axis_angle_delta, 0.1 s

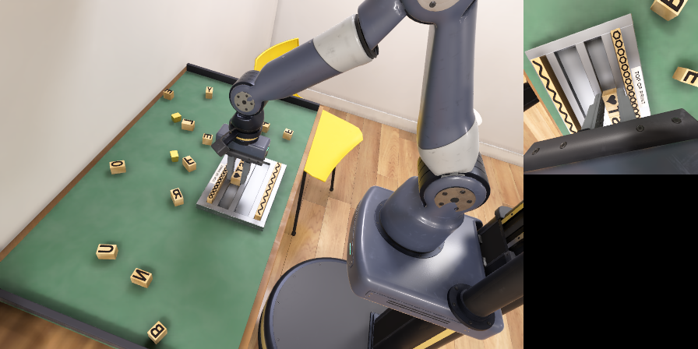R 477 25 43, 0 7 -100, 100 -1 0, 23. Base. Camera 351 536 627, 9 -68 -73, -94 -29 15

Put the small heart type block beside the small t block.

position: 0.0 0.0 0.0; gripper: 3.3
base: 0.0 0.0 0.0
